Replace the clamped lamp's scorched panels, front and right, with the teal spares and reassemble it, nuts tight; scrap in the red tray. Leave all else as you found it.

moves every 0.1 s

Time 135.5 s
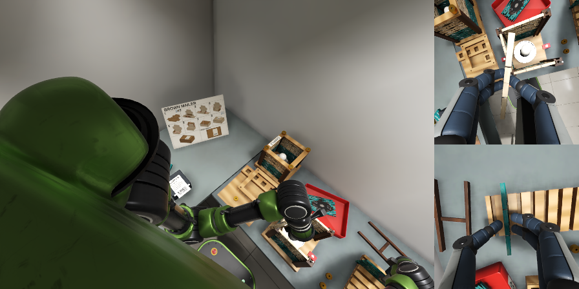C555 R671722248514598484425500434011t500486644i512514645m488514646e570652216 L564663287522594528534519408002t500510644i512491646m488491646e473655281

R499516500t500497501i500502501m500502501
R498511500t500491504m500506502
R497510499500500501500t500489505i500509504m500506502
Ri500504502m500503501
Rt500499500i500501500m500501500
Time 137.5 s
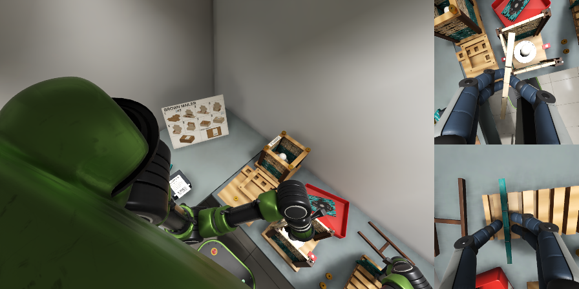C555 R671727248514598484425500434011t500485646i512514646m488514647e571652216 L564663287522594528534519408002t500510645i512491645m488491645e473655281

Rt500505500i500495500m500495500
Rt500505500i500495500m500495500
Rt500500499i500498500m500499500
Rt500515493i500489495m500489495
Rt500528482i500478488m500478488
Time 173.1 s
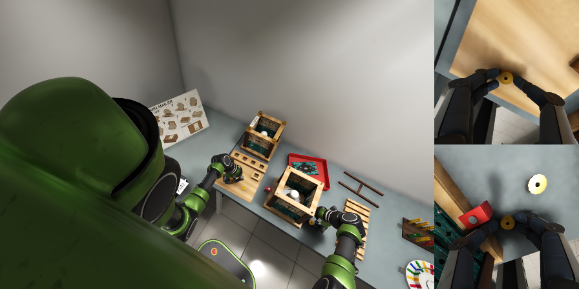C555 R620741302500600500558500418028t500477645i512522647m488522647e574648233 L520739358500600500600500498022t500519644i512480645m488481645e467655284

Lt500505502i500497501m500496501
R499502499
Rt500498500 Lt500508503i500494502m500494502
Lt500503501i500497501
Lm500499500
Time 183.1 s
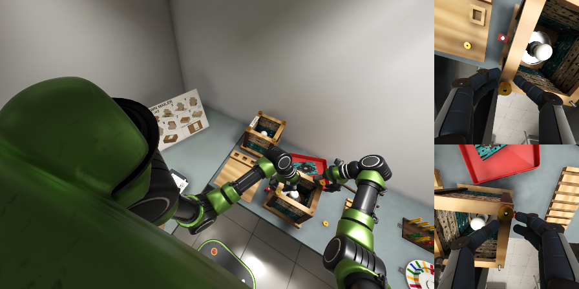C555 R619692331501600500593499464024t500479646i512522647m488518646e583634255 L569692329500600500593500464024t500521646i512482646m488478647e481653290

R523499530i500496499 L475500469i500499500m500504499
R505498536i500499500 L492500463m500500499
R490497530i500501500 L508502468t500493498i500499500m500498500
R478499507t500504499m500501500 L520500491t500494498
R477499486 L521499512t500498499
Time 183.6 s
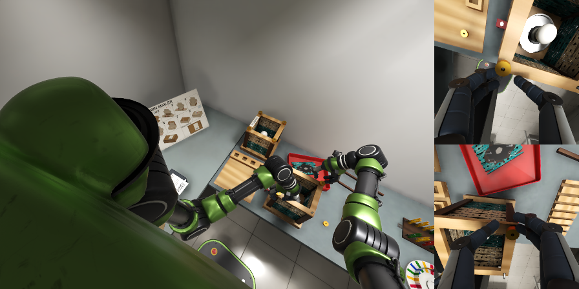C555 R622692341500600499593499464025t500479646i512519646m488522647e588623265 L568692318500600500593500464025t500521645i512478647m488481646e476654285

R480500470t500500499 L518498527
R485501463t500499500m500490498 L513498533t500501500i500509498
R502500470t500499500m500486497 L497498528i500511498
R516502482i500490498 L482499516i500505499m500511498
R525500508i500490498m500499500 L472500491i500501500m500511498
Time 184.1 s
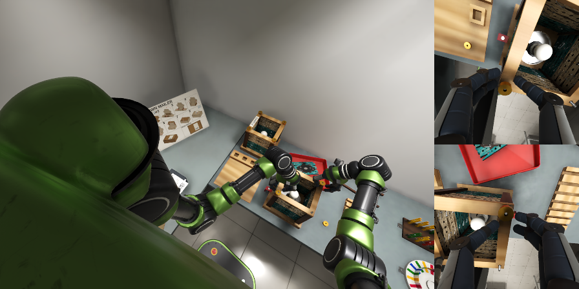C555 R621692331501600500593499464023t500479645i512521647m488518646e583633255 L568692329500600500593500464024t500521645i512481646m488479647e481653290

R523499529i500496499 L475500470m500504499
R505498536i500499500 L492500463m500500501
R490498530t500507499i500501500 L508501468t500493499m500498501
R478499507m500501500 L520500490t500494499
R477499486t500502500 L521499512t500498500
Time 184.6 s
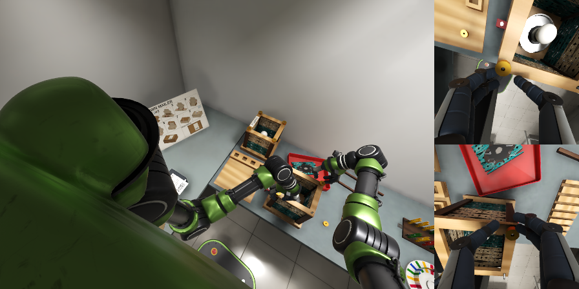C555 R621692341501600500593499464026t500480645i512519646m488525648e588623265 L568692319500600500593500464026t500521645i512475647m488480647e476654285

R480500470 L518499527i500503500
R485501463t500499500m500490498 L513499533i500509498
R501500470m500486497 L497498528i500511498m500502499
R516501482i500490498 L482499517m500511498
R525499508i500490498m500499500 L472499491i500501500m500510497
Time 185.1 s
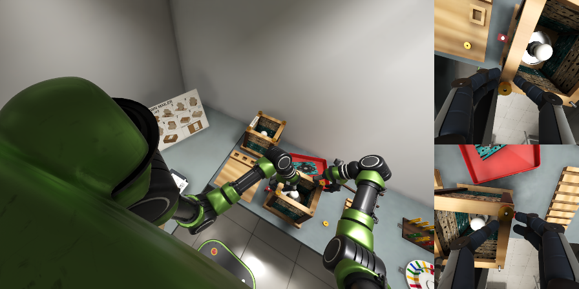C555 R621692331501600500593499464023t500479645i512521646m488518646e583634255 L568692329500600500593500464023t500521646i512482646m488479647e481653290

R523499530i500496500 L475500469i500499500m500503499
R505498536i500500501m500502501 L493500463
R490498530t500506499 L508502468m500499500
R478499507t500504499i500501500 L519500491t500494498
R477499486 L521499512t500499499
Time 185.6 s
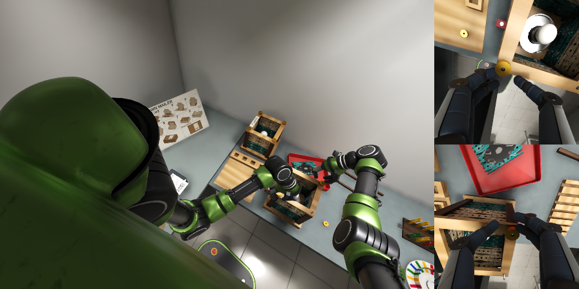C555 R621692341501600500593499464026t500479645i512520647m488525648e588623265 L568692319500600500593500464026t500520645i512475647m488481646e476654285

R480500470 L518499527
R485501463m500490498 L513498533i500509498
R502500470m500486497 L497498528i500511498m500502500
R515501478i500490498 L483499519i500505499m500510498
R518499490i500490497m500499499 L480500509i500501500m500510498
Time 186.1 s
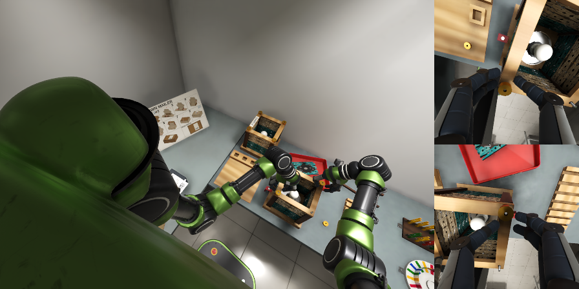C555 R621692330501600500593499464023t500479645i512521647m488518646e583634255 L568692329500600500593500464024t500521645i512481646m488479646e481653290

Ri500496499 L486500503m500503500
Ri500499500 L494499501i500499500
Ri500501501m500501501 Lm500499500
Lm500499500
hold
R504499509t500500501 L495499490
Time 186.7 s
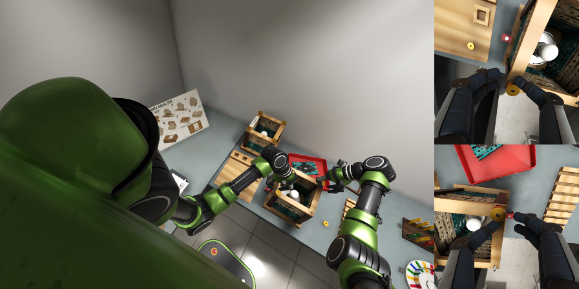C555 R623692330500600499593500464023t500479645i512520647m488520647e585632255 L566692330500600500593500464023t500521645i512481646m488480646e479653289

R510499526 L489499472
R507499537 L492500461
R496498538t500505499 L503501460499499501500
R482499520t500508498 L515501479500498501500t500492499
R476499496t500503499 L521499502500498500500
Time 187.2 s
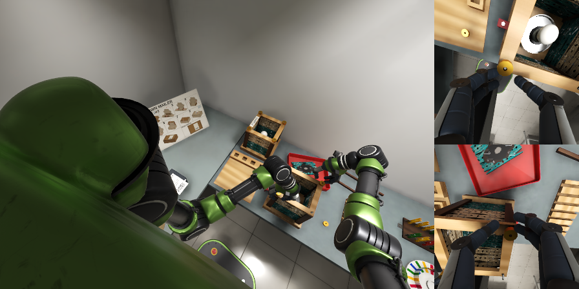C555 R622692341500600499593499464024t500480646i512520647m488522648e589622265 L568692318499600500594501466025t500521645i512477647m488480646e475654285

R479499477t500500499 L519499521500498500500t500499500
R482500464t500499500m500494498 L516499533500498499500
R493501466m500487497 L504499531500498499500i500511498
R509502474m500488496 L488498524501497499500i500510498m500507499
R521500495i500489497m500497499 L476499502i500503500m500511498
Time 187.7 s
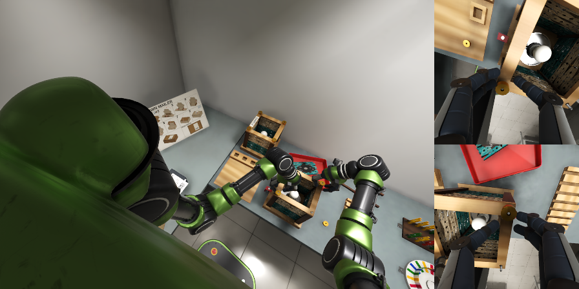C555 R618692331501600500593499464026t500479646i512524648m488519646e583634255 L570692329500600500595500469025t500521645i512481646m488475648e481653290

R526499521m500501500 L472500477500497500500i500499500
R514499534i500498499m500502501 L485500463m500502499
R497498536i500501500 L504501463499498500500
R483499519t500507499 L517501481500498500500t500493498m500499500
R477499496t500502499 L521499504500497500500t500497500
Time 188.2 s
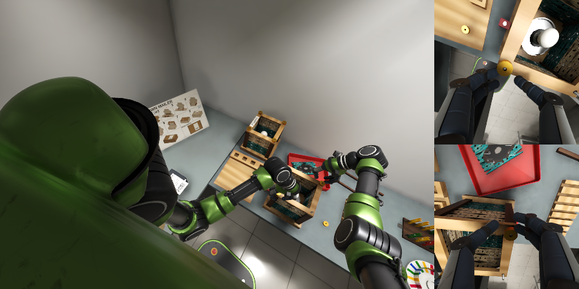C555 R622692341500600499593499464025t500479646i512519646m488522647e589622265 L568693319500600500596500472025t500521645i512477647m488481646e475654285

R479499477 L517499522500497500500t500499500i500501500
R481500464 L513499534
R492501466m500487497 L502499531500498499500i500512498
R509501473m500488497 L486498524501498499500t500501500i500511498
R522500496i500489498m500496499 L475500501500498499500i500503500m500512498
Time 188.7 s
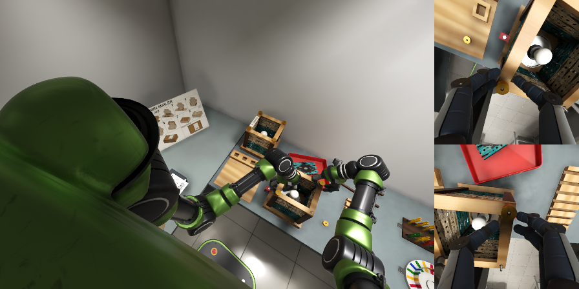C555 R619692331501600500593499464024t500479645i512523647m488518646e583634256 L569692329500600500597500476024t500521645i512482646m488477647e480653289

R527499521i500493499m500501500 L474500476501497500500i500499500
R514499534i500498500m500502501 L488500463m500502499
R497498535 L507500463500498501500m500499500
R483499518t500506499 L518501481500498500500t500491498
R477499496t500502500i500501500 L521499505500497500500t500497499
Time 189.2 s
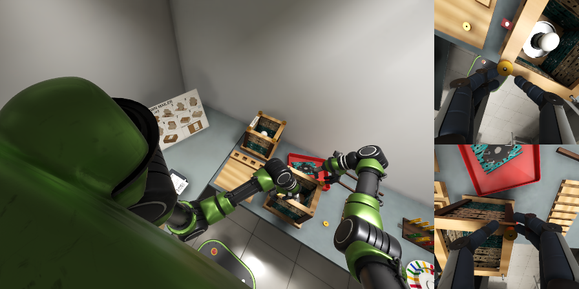C555 R622692341501600499593499464025t500479645i512519646m488523647e589622265 L568693319500600500598500480025t500521645i512476647m488480646e474654284

R479499477 L515499523t500499500i500501500
R481500466 L510499534500497499500i500507499
R492500467m500487497 L500498532500498499500i500513498
R508502473499500501500i500495499m500488497 L484498523501498499500i500511498m500507499
R521501495i500489498m500496499 L477500503500498499500t500495499i500506498m500510498
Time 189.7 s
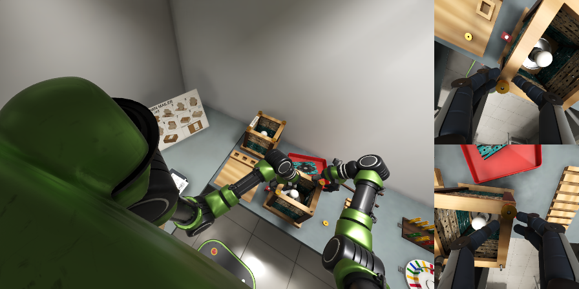C555 R619692331501600500593499464024t500479645i512522647m488518646e583634256 L569692329500600500599500484024t500521645i512482646m488477647e479653289

R527500522m500501500 L477501475t500501500i500499500m500506499
R515499535i500498500 L491500463500498500500t500501501m500501500
R498498535 L508501463500498501500t500499500
R483499518t500505499i500501500 L519500482500498500500t500493498
R477499495 L520499506500497500500t500496499
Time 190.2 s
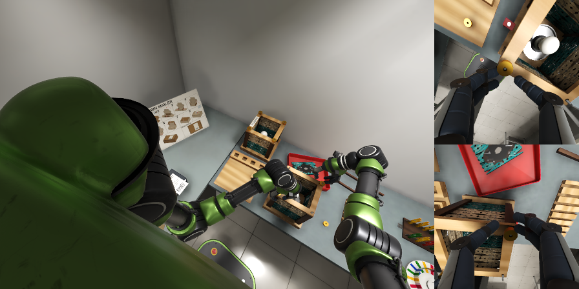C555 R621692341500600499593499464025t500479646i512519647m488522647e589622265 L569693319500600500599500487026t500521645i512477647m488480647e474654284

R479499477 L514499524
R481501465m500494499 L508500536500497500500t500499500i500507499
R490501469m500487498 L500499531500498499500t500501500i500512498
R502502478m500487497 L489498521502498499500i500514497
R510501496i500490498m500495499 L486499502501499499500i500507498m500511497
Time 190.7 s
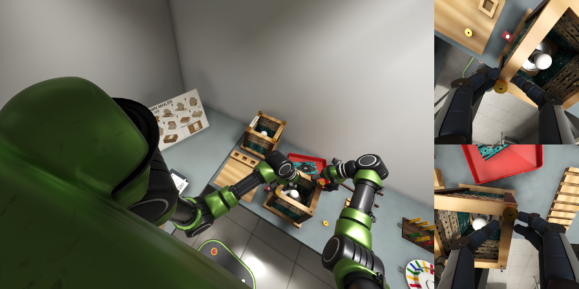C555 R618693332501600500593499464025t500479645i512524647m488518646e583634256 L569692329500600500600500491025t500520645i512482646m488475648e479653288

R511500511i500491498m500500501 L490500487i500501500m500511497
R506499514m500502501 L496500484i500498501m500507498
Ri500495499 L500500488i500497501m500505499
R500499504 Lm500502500
Lm500501500
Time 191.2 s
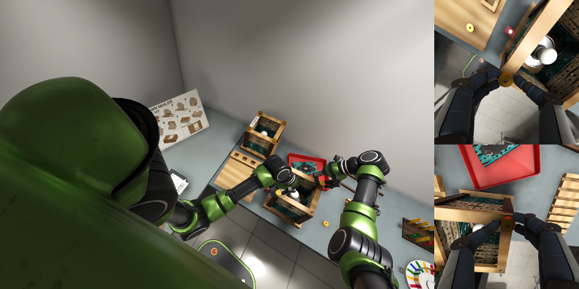C555 R621693336500600500593499464022t500479645i512518646m488520647e586629260 L568693324500600500600500492022t500521645i512481647m488482646e476654285

Lm500501500
Ri500499499 Lm500501500
Lm500500501
Ri500500499 Lm500499500
Rt500505500i500501500m500494499 Lt500496500i500506500
Ri500502501m500494500
Rt500505500m500499500 Lt500496500i500506500
Rt500505498i500497499m500495498 Lt500499500i500502499
Rt500517492i500487496m500485494 Lt500488495i500511495m500510497
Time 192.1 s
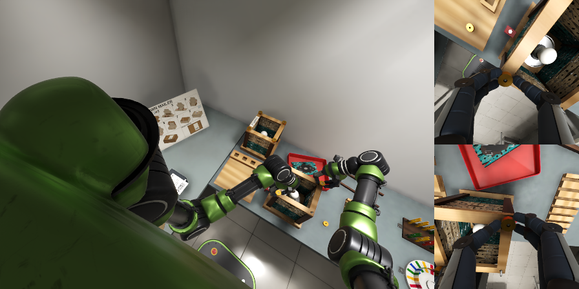C555 R621693336500600500593499464019t500483646i512519646m488519647e586629260 L568693324500600500600500492019t500518646i512483647m488481646e476654285

Rt500527485i500478491m500475489 Lt500476488i500520491m500519493
Rt500527484i500479491m500475488 Lt500469482i500526487m500524489
Rt500521489i500486494m500479491 Li500525488m500523490
R499498498500504500500t500524487i500486494m500476489 L499498499500504500500t500471484
R499498498500512500500t500526485i500484493m500473488 L499498498500512499500m500523490
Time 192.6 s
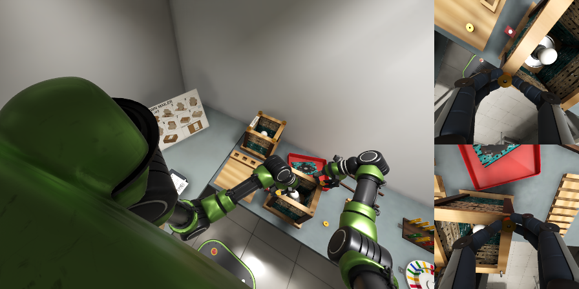C555 R621693336501600500593499463014t500485644i512514645m488518647e586629259 L568693324500600500600500491014t500515644i512485646m488483646e475654285

R499498498501519500500t500528484i500483492m500472487 L499498498500519499500
R499498498501523500500 L499498498500523499500
R499498498501524500500t500527485i500485493m500471486 L498498498500524500500
R498498497500524501500i500487494 L498498498500524500500
R498498497500525501500i500489495m500470485 L497498496500524500500i500517492m500525489
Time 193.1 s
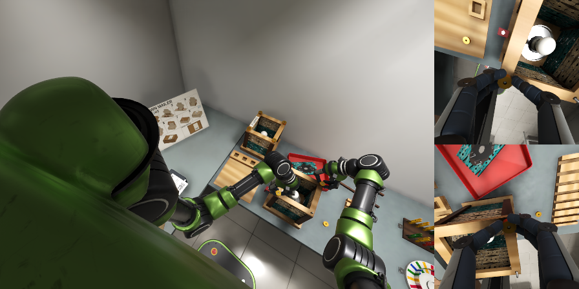C555 R621693336501600500578499438010t500487643i512509643m488519647e582634254 L568693324500600500593500462011t500515644i512492644m488483646e478654287

R497498497500525500500 L497499496500525500500i500515493m500525488
R497499496501525500500i500492496m500468484 L497499496500525500500
R497499496501525500500 L496499496499525500500
R496499496501525500500 L496498496499525500500
R496499496500525500500i500495498m500466483 L496499496499525500500
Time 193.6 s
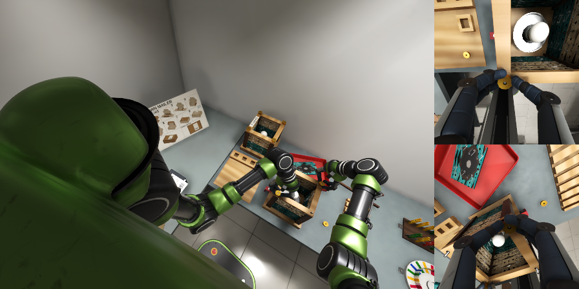C555 R621693336501600500553500415008t500487643i512503640m488520647e578638250 L568693324500600500575500433011t500515644i512492644m488482646e481652290

R496499496500523500500i500502502 L495499497500523500500
R496499497500518501500 L495499497500518500500
R496499496500513501500i500505503m500465482 L496499498500513500500
R495500497500510501500 L496499499500510500500
R495500497500510500500 L496499499500509501500
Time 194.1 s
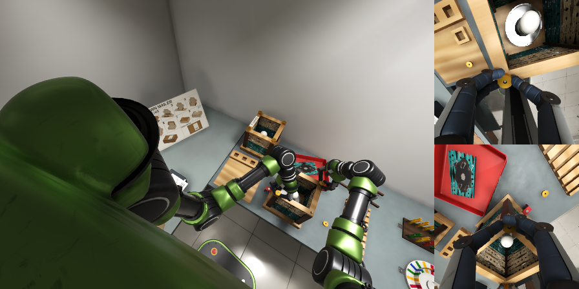C555 R621693336501600500532500405007t500487643i512502640m488521647e576640248 L568693323501600500557500418012t500515644i512488645m488483646e484652292

R495500497500509500500i500506503 L497499499500509501500
R495499497500508501500 L497499499500507501500
hold
Ri500507504m500464481
hold
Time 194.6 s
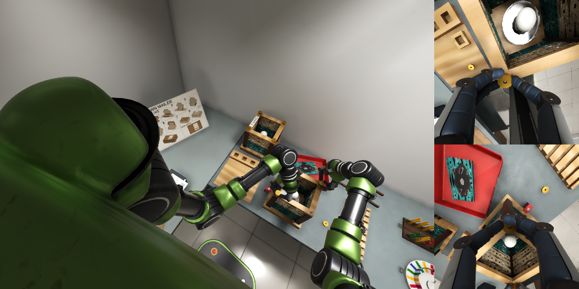C555 R621692336501600500523500403007t500487643i512502640m488521647e575641248 L568693323500600500550500413012t500515644i512488645m488483646e486651293

hold
R498498499500500500500i500508505m500463480
hold
hold
hold
R498499499500500500500i500509504
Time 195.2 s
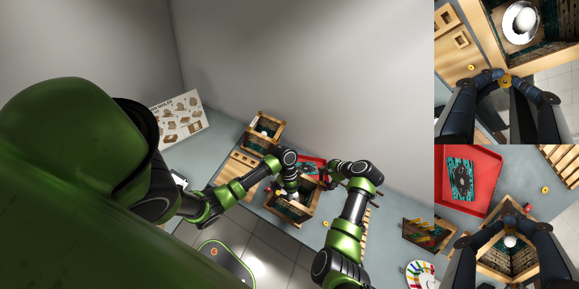C555 R622692337501600500524499403007t500487643i512502641m488521647e576640248 L568693324500600500550500413012t500515644i512488645m488483646e486651293

hold
hold
Ri500510505m500462479
R498499499500500500500
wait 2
Ri500511506m500462478
Rt500521489i500509505m500468484 Lt500477489i500516494m500521491
R497499498501502501500t500508497i500503502m500487496 Lt500491496i500506498m500508497
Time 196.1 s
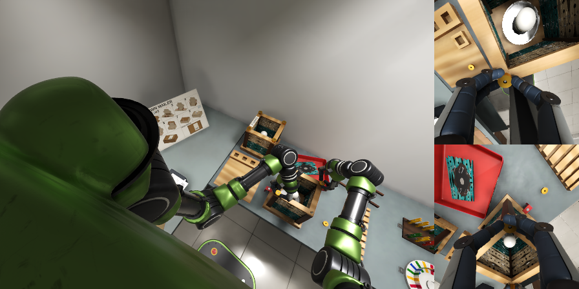C555 R622692337501600499525499403008t500487643i512503641m488522647e576640249 L568693324500600500550500413013t500515644i512488646m488483646e486651293

R495500496501503501500t500499500i500501500m500501500 Lt500501500i500499500m500499500
Rt500498500i500502500m500501500 Lt500502500i500498500m500498500
Rt500497500i500504501m500502500 Lt500502500i500497500m500497500
Rt500497500i500506501m500503500 Lt500502500i500497500m500497500
Ri500507502
Ri500508502m500500499 Lm500499500
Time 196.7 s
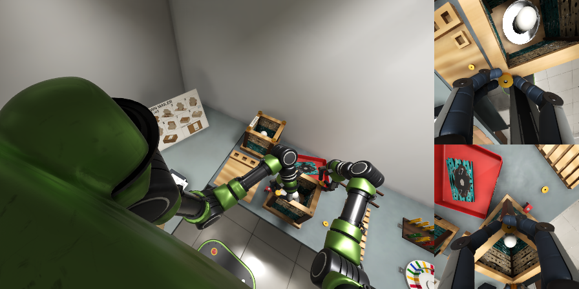C555 R622692336501600500523500403015t500482644i512503639m488526647e575641248 L567693323500600500549500413021t500520644i512483646m488479646e486651293

Ri500508503m500498500 Li500498500m500501500
Rt500501499i500509503 Lt500502500i500496500m500500501
R494500498500499501500m500499500 L498499499500499499500t500502501i500496501
R494500497500488501500i500510504 L498499499500488499500t500503501i500496501m500499500
R494500497499475501500 L498499499500475500500
R494500497499465500500i500510505 L499499499500465500500
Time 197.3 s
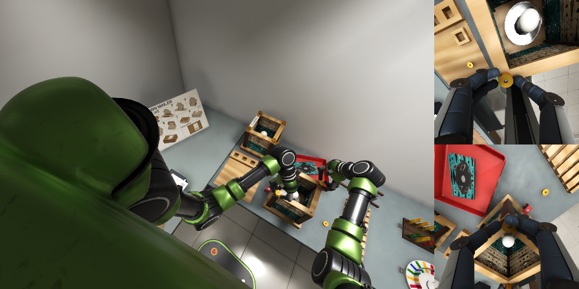C555 R622692336501600500533500406014t500483643i512505640m488524647e576640248 L567693323500600500559500419026t500522645i512479646m488479647e484652292

R494501497499461500500i500510505 L499499499500461500500i500498500
R494501497500459501500i500510504 L499499499500460499500
R495502497500460501500 L500499500500460499500
R496501497500470501500i500505502 L500499500500471499500
Ri500501501
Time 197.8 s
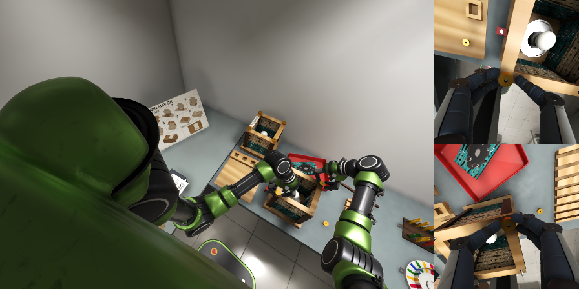C555 R621692336501600500577499436020t500482643i512516644m488524647e583634255 L568693324500600500592500461028t500523645i512478647m488478646e478654288

R498499499500493501500i500497500
Rt500500501i500495499 L499499499500498500500
Ri500493499
Ri500492498 L499500499
Ri500491497
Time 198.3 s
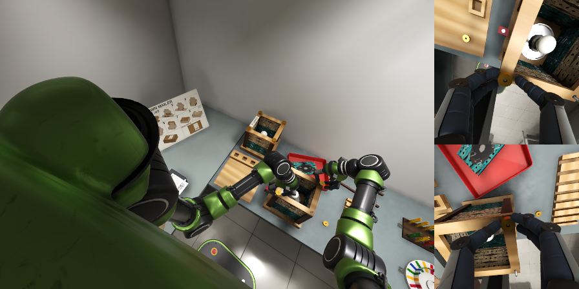C555 R621692336500600500581500441020t500482644i512515645m488524647e583633256 L568693324500600500594500467028t500523645i512478647m488478646e478654287

R498500499t500496502i500504502m500494500 Lt500496500i500505500m500504500
R498501499i500505502
R498501499500504500500m500494500 L498500499501504500500t500496500i500505500m500504500
R499500499500511500500m500494499 L498500499501511500500t500496500i500505500m500505500
R499500500500518500500t500504498i500497499 L499500499500518500500t500496500i500505500m500505500
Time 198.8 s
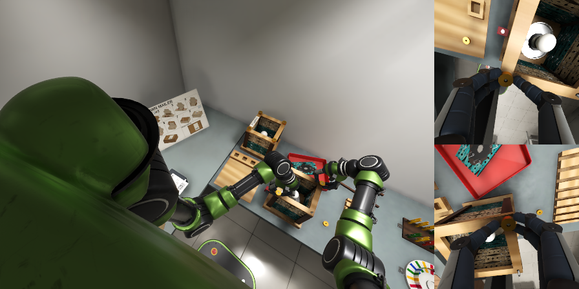C555 R621693336500600500577500436023t500479645i512520647m488518647e583634255 L568693324500600500592500460018t500518645i512483647m488483647e478654287

R500500500500523500500t500517493i500487495m500486494 L499500499500523500500t500501500i500505500m500499500
R500500501500525500500t500528486i500478491m500478490 L499501500500525500500t500490496i500508497m500508497
R499499500500525500500t500529484i500477489m500474487 L499501500500525500500t500478489i500517492m500517492
R498499500500525500500i500480491m500471486 L499500499500525500500t500468482i500526487m500526488
R497500498500525500500t500525486i500485494m500471486 L499500499500525500500t500469483i500527487m500523489
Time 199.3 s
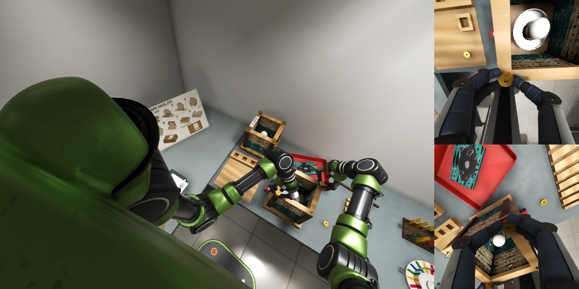C555 R622693336500600499551499414010t500486642i512508643m488518647e580637251 L567693323499600501573501431015t500516644i512482647m488486645e482653290

R496500498501525500500t500525487i500488496m500470486 L499500500500525500500i500529486m500521490
R495500498501525500500i500490496 L500500501499525499500t500471484m500520491
R495500498501522500500 L501500502499522499500i500532485m500518492
R495500498500515501500i500493496m500468484 L502500502
Li500530487m500517491
